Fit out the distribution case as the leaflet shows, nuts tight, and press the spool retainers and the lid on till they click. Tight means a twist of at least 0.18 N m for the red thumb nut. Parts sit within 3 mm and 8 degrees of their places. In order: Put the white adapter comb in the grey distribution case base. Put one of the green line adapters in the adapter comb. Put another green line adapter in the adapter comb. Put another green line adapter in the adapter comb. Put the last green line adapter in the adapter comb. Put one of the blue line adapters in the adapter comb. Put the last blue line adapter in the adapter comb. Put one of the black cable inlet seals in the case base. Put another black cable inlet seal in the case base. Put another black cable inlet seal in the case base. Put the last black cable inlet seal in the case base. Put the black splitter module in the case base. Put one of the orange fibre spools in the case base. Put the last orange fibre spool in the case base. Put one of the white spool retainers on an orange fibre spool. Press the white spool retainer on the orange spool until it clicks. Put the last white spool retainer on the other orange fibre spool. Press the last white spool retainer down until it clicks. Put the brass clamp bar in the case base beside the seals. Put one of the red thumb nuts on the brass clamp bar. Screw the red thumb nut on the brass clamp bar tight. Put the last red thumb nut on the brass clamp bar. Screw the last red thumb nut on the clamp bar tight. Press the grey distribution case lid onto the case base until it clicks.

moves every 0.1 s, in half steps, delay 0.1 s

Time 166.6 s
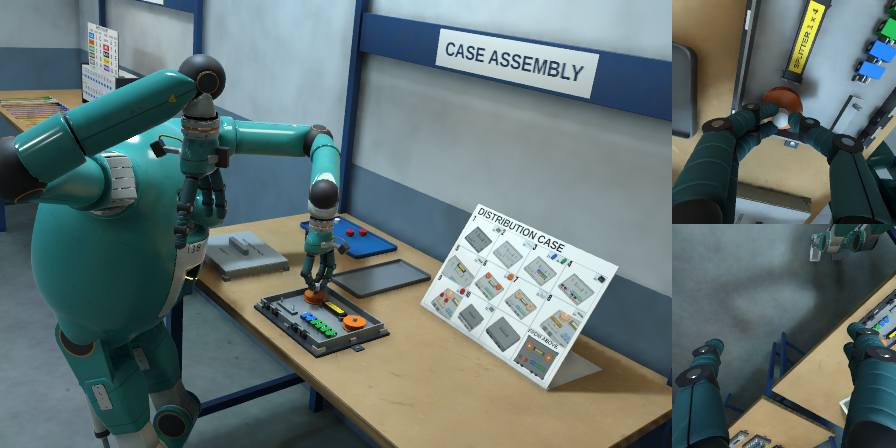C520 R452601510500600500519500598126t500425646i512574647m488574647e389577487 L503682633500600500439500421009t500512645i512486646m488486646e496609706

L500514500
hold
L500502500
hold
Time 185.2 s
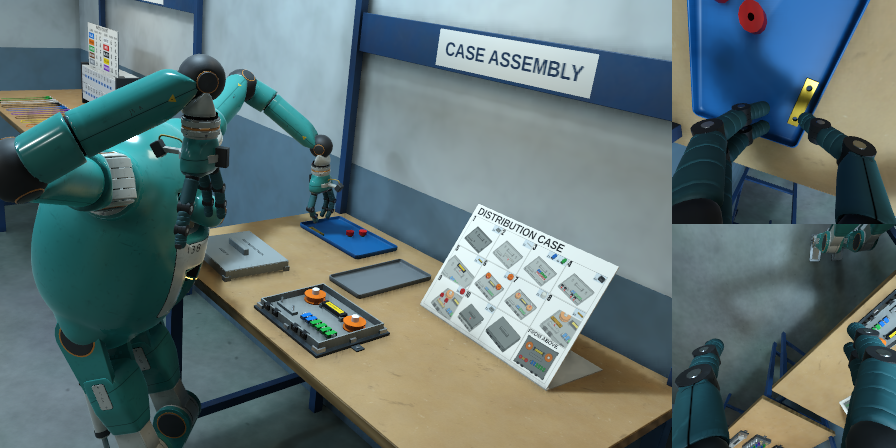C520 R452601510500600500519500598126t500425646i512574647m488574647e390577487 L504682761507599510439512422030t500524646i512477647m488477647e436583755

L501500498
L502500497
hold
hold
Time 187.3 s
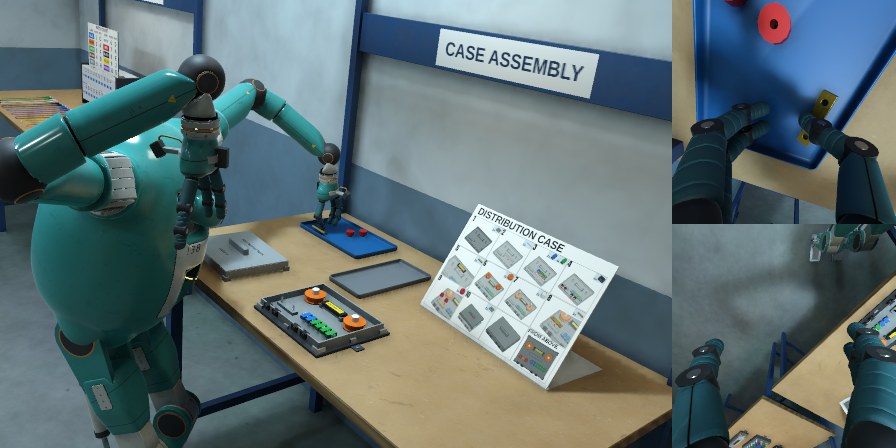C520 R452601510500600500519500598126t500425646i512574647m488574647e390577487 L511689766507599509439512422031t500525645i512477646m488477647e445590754

L505482506
L500466500500504500500
L494448491494520505500
L488440482489536509500
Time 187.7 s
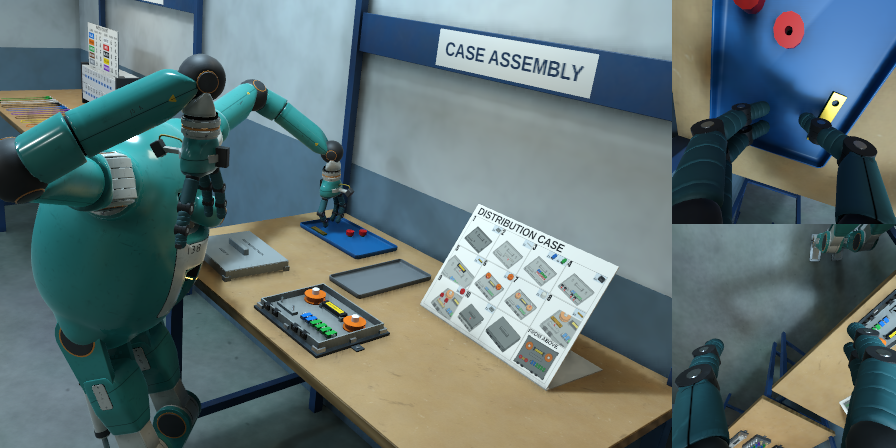C520 R452600510500600500519500598126t500425646i512574647m488574647e390577487 L512684767507599509437511423031t500525646i512477646m488477647e443588754

L487460481489538512500
L489488485492532511500
L494502491494520508500
hold
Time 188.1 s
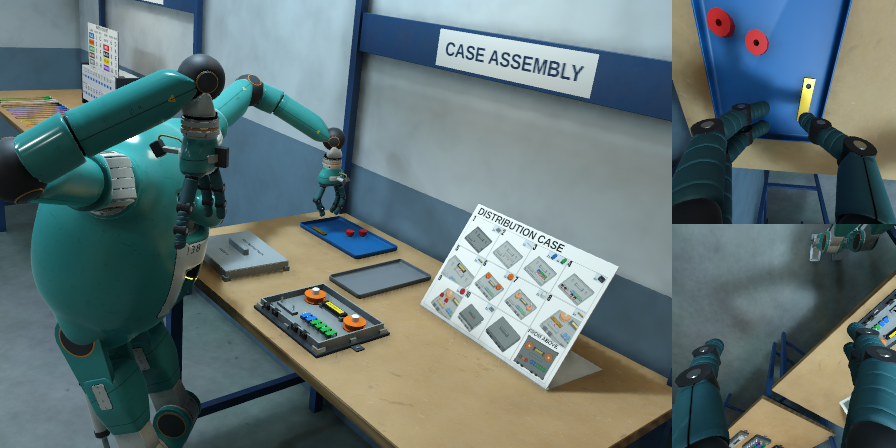C520 R452601510500600500519500598126t500425646i512574647m488574647e389577487 L510677763501600501420502440031t500524646i512477646m488477647e442586754

hold
hold
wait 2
L499502502
hold
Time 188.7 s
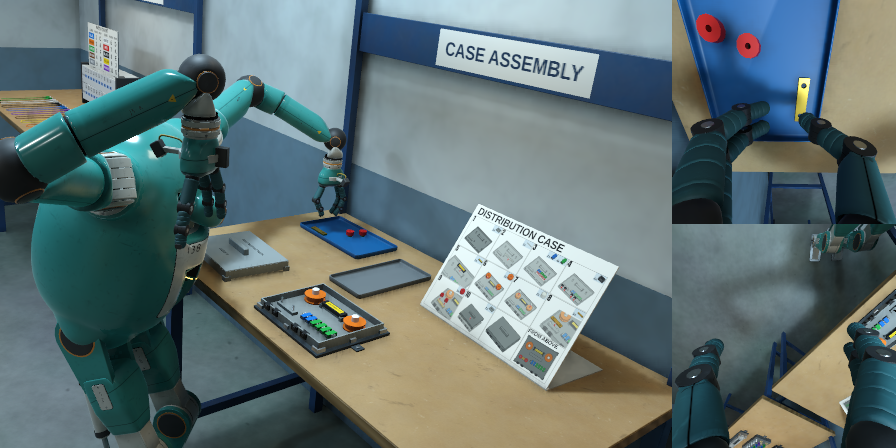C520 R452601510500600500519500598126t500425646i512574647m488574647e390577487 L510678763500600500418500443031t500524646i512477646m488477647e442587754

L499500502
hold
hold
L495506497505500493500
L490514493509500487500
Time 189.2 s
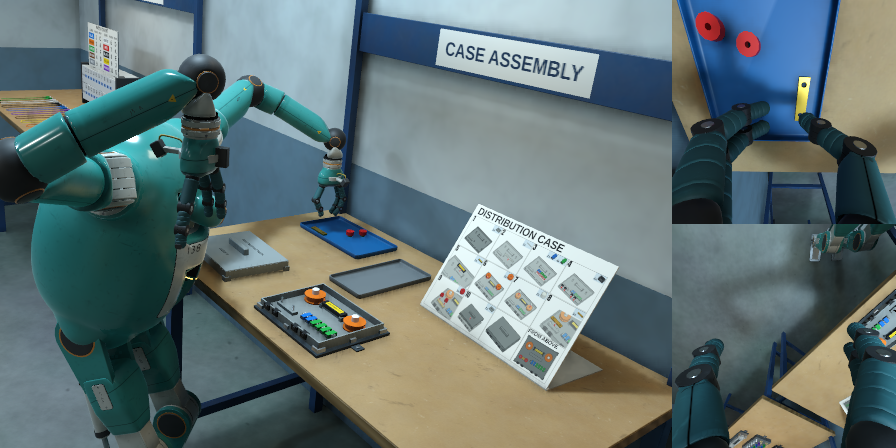C520 R452601510500600500519500598126t500425646i512574647m488574647e390577487 L509678763500600500418500443031t500524646i512477646m488477647e442586754

L487518491509500487500
L489518492508500489500
L495512494
hold
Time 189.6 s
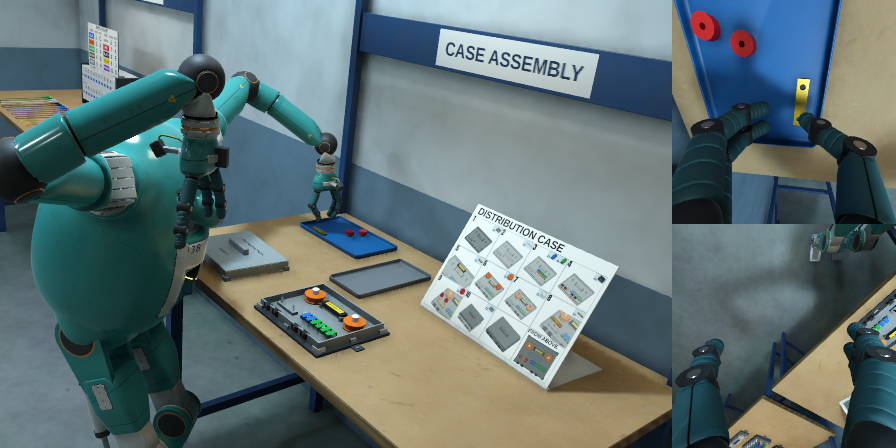C520 R452601510500600500519500598126t500425646i512574647m488574647e389577487 L507681762509599506419511443031t500524646i512477646m488477647e438584754

hold
hold
L500508500501500498500
L500516500
L498526499
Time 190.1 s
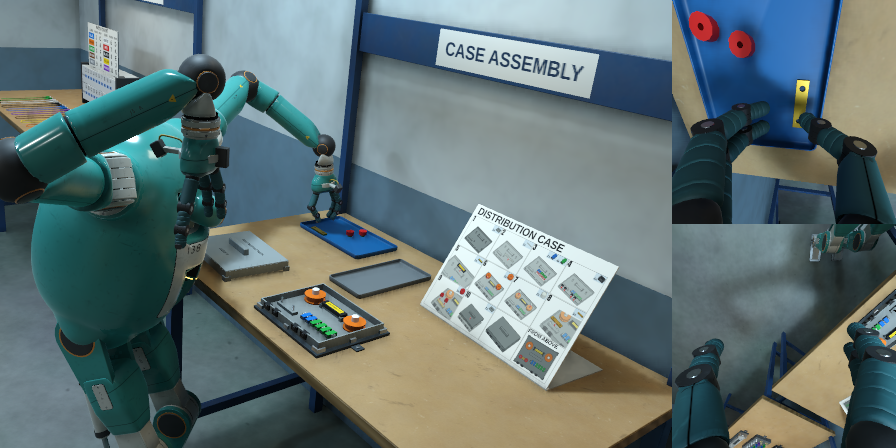C520 R452601510500600500519500598126t500425646i512574647m488574647e390577487 L507682761510599507419512443031t500524646i512477646m488477647e438584754

L500532500
L500528500
L502520501
L505510503
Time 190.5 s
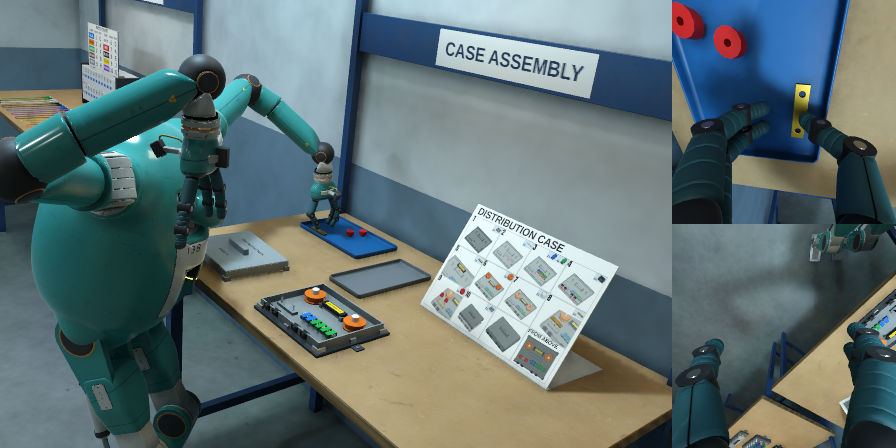C520 R452601510500600500519500598126t500425646i512574647m488574647e390577487 L507689761510599507419513443031t500524646i512477646m488477647e441586755

L510504507
L515504510
L518504513
L520504514
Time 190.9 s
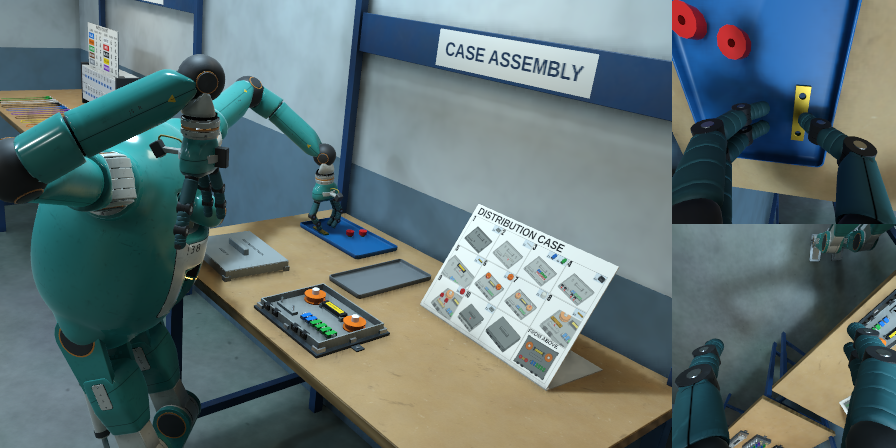C520 R452601510500600500519500598126t500425646i512574647m488574647e389577487 L509689762510599507419513443030t500524646i512477646m488477647e442587754

L520504514
L516502511
L513500509
L508490506t500500499
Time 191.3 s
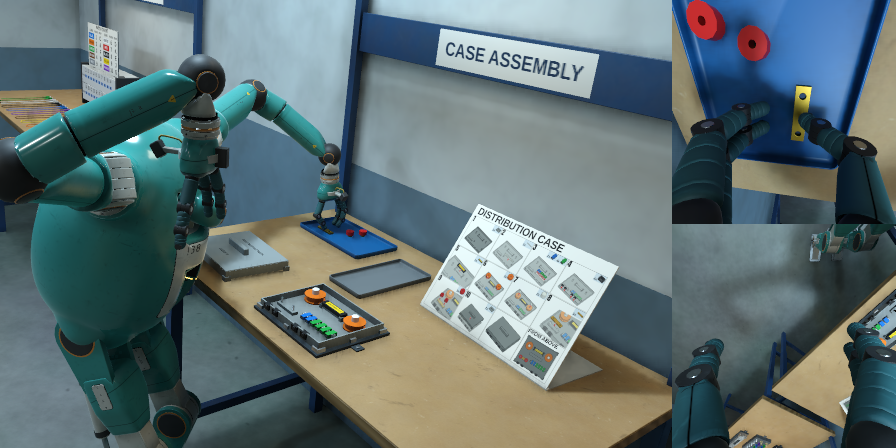C520 R452601510500600500519500598126t500425646i512574647m488574647e390577487 L513689765510599507419512443030t500524646i512477646m488477647e444590754

L503474502
L495450497496500502500
L489440492491500509500t500500501
L485458490491500513500t500500501
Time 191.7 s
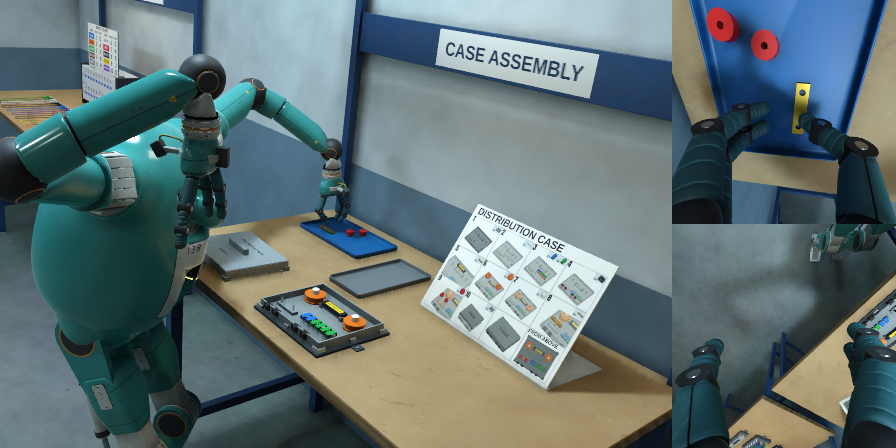C520 R452600510500600500519500598126t500425646i512574647m488574647e390577487 L513682765509599505419510443030t500524645i512477646m488477647e442587754

L485484490491500513500
L491498491493502510500
hold
hold
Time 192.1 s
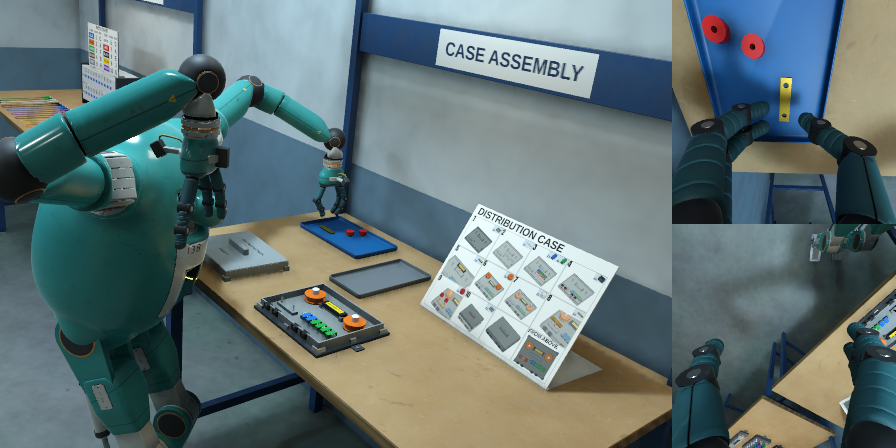C520 R452601510500600500519500598126t500425646i512574647m488574647e390577487 L510678763501600500418500443030t500524646i512477646m488477647e443587754

hold
Lt500502501i500497501m500498501
L500500500t500515504i500485504m500485504
Lt500533504i500467504m500467504
Lt500540501i500461501m500460501
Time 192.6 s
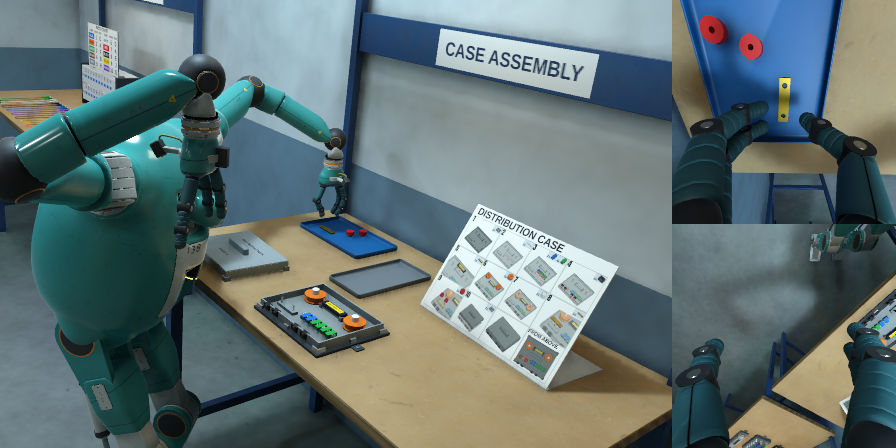C520 R452601510500600500519500598126t500425646i512574647m488574647e390577487 L510678763501600500418500443037t500527647i512474648m488474648e443587754

Lt500535496i500463496m500463496
Lt500521496i500476495m500476495
Lt500514496
hold
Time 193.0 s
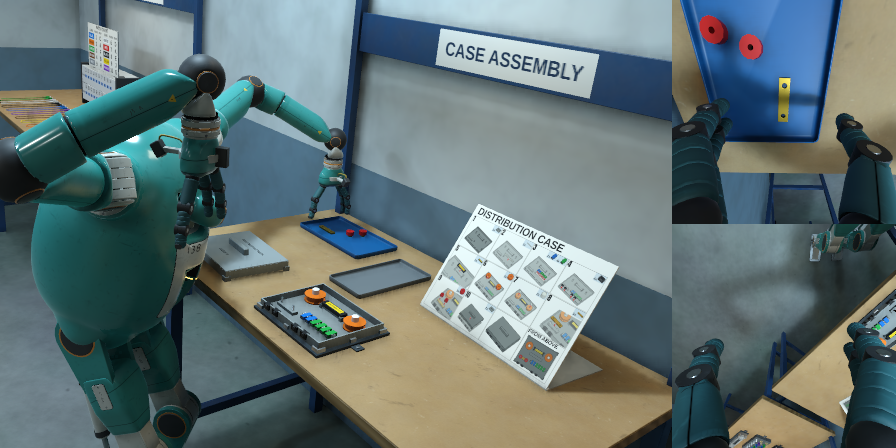C520 R452601510500600500519500598126t500425646i512574647m488574647e390577487 L510678763501600500418500443121t500569647i512431648m488431648e443587754

Lt500504499
Lt500500499i500499500
L499510502t500491500i500509500m500508500
L499528502500498500500t500487500i500513500m500512500
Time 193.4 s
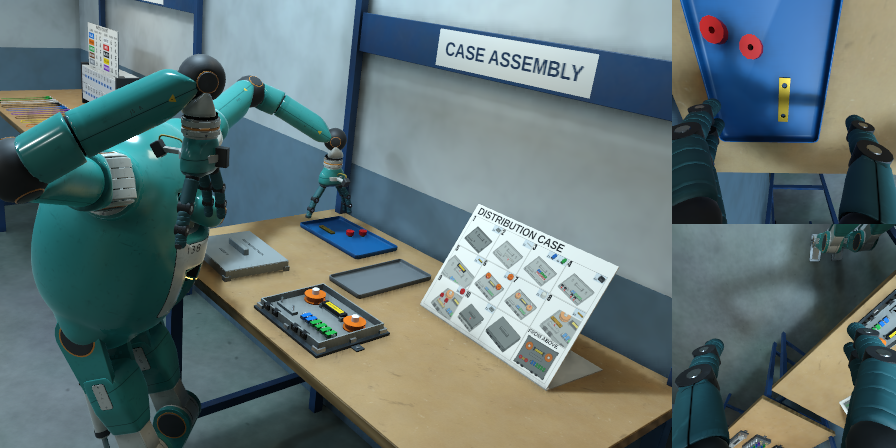C520 R452601510500600500519500598126t500425646i512574647m488574647e390577487 L510678763501600500418500443126t500575645i512426646m488426647e443587754

L500542500t500488500m500512500
L500546500t500491500i500511500m500511500
L499536502502500501500t500493500i500512500m500511500
L499516502t500494500i500512500m500511500
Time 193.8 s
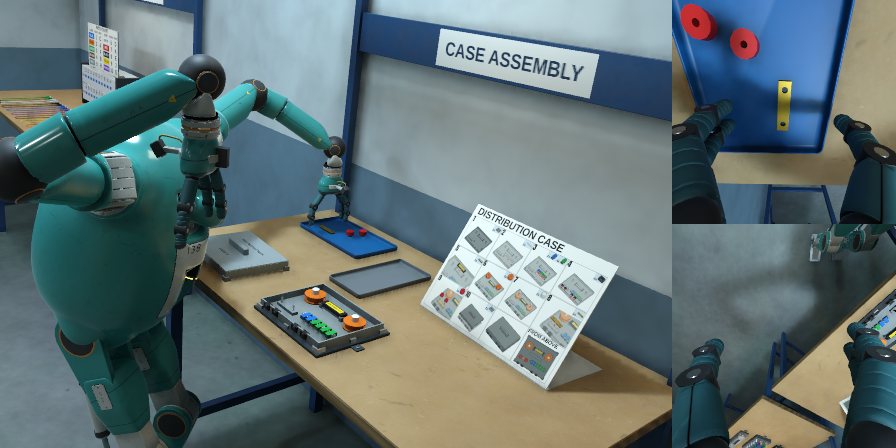C520 R452601510500600500519500598126t500425646i512574647m488574647e390577487 L510687763500600500418500442103t500561646i512441647m488441647e446590754

L500504500t500494500i500511500m500511500
Lt500493499i500512495m500511497
Lt500493500i500512491m500511493
Lt500492500i500513486m500512488
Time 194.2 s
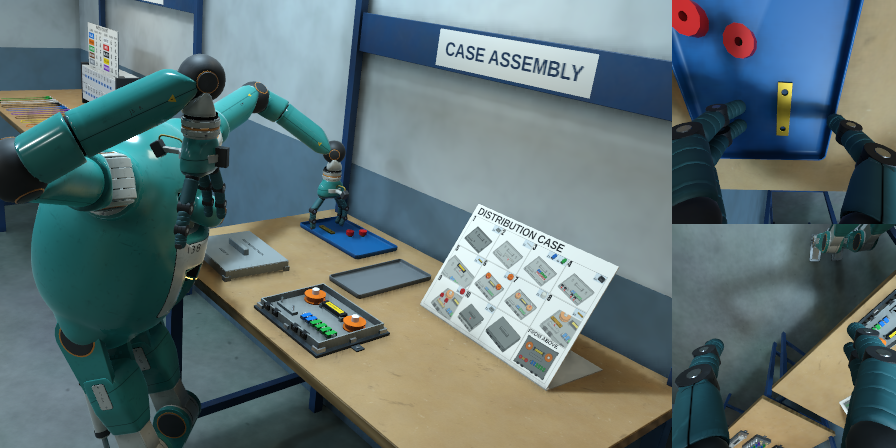C520 R452601510500600500519500598126t500425646i512574647m488574647e389577487 L510688763500600500418500442084t500554646i512454646m488453646e446591754

Lt500491498i500512488m500512487
Lt500491494i500511492m500511490
Lt500491491i500510497m500511495
Lt500490488i500506499m500510498
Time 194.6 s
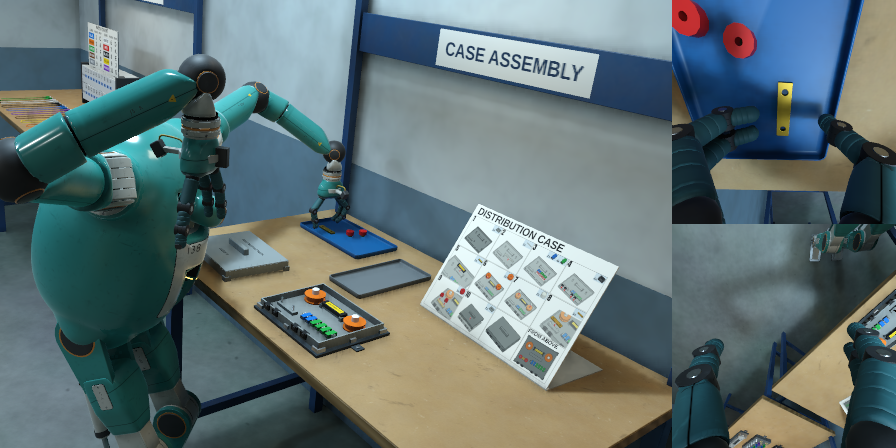C520 R452601510500600500519500598126t500425646i512574647m488574647e390577487 L510688763500600500418500442055t500542642i512472631m488470632e446591754

Lt500489489i500505500m500506499
Lt500490493i500504500m500505500
Lt500492497m500502500
Lt500494499
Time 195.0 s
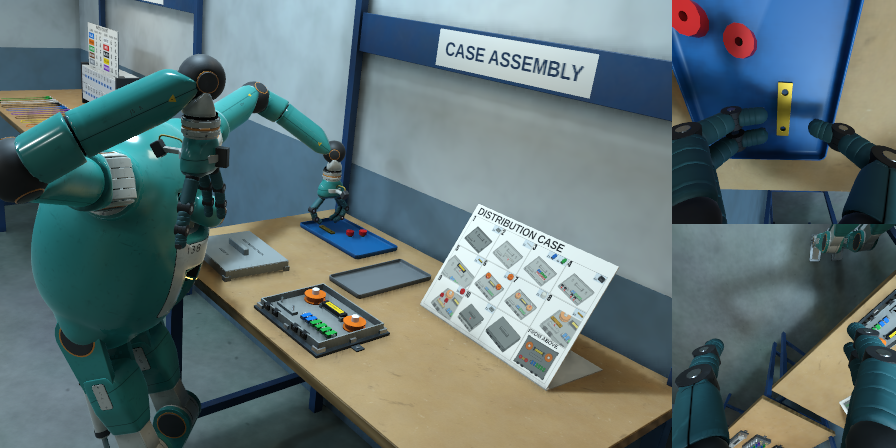C520 R452601510500600500519500598126t500425646i512574647m488574647e390577487 L510688763500600500418500442037t500531630i512477631m488477631e446591754

L500506500t500495500
L500514500t500496499i500501499m500501499
L500524500t500495498i500503498m500503498
L501532498t500499499i500501499m500501499
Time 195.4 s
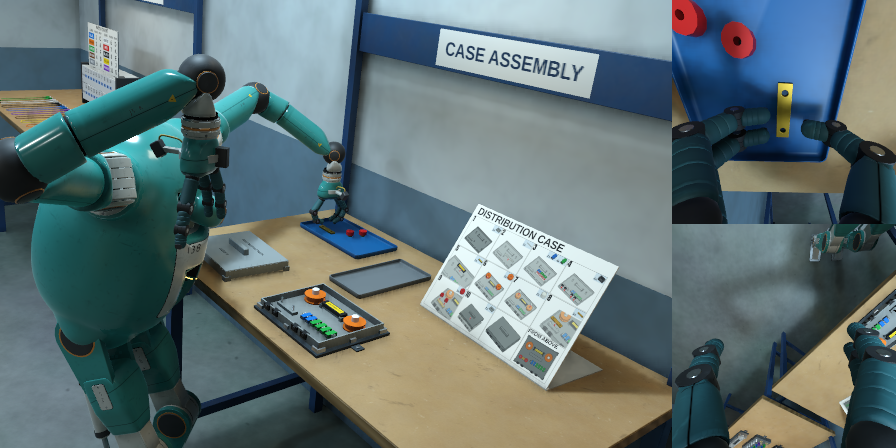C520 R452601510500600500519500598126t500425646i512574647m488574647e390577487 L510690764500600500418500442028t500524629i512479630m488479631e447592754

L501530498497500500500t500497499i500503499m500503499
L500520500t500500501i500498501m500499501
L499510502500500500500
hold
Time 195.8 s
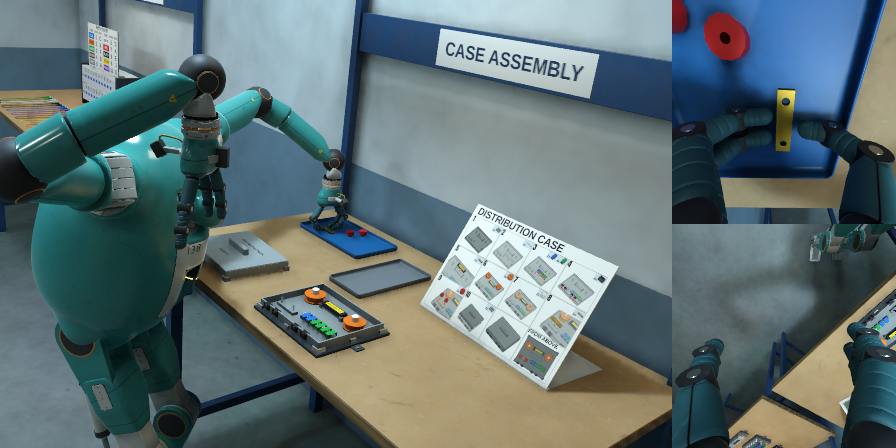C520 R452601510500600500519500598126t500425646i512574647m488574647e390577487 L510695763500600499418500442024t500522629i512481630m488480630e449595754

hold
hold
Lt500497500i500503500m500503500
Lt500495500i500504500m500505500
Li500505500
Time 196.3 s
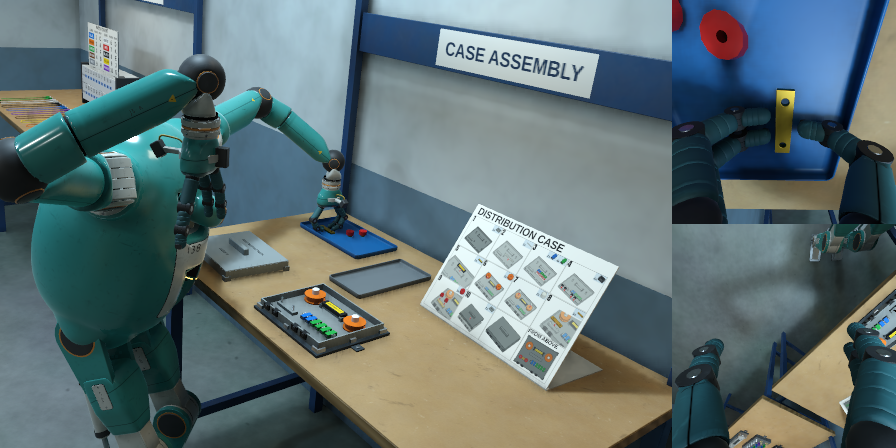C520 R452601510500600500519500598126t500425646i512574647m488574647e390577487 L510695763500600500418500442021t500520629i512481630m488482630e449594754

Lt500496500i500504500m500505500
Li500504500m500505500
Lt500498500i500504500
Lt500500501i500504500m500502500
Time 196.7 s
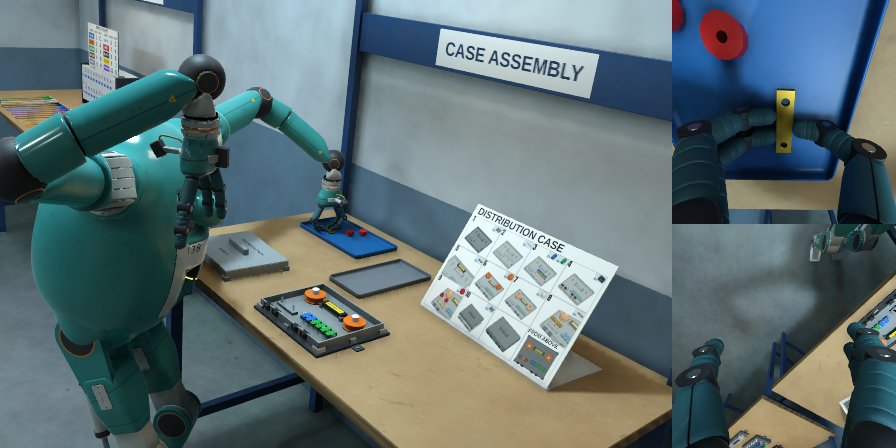C520 R452601510500600500519500598126t500425646i512574647m488574647e390577487 L510695763500600500418500442014t500516629i512485630m488486630e449594754

Lt500501500i500499500m500501500
Lt500499499i500501499m500502499
Lt500496497i500503498m500504498
L501498498t500494497i500505498m500505498
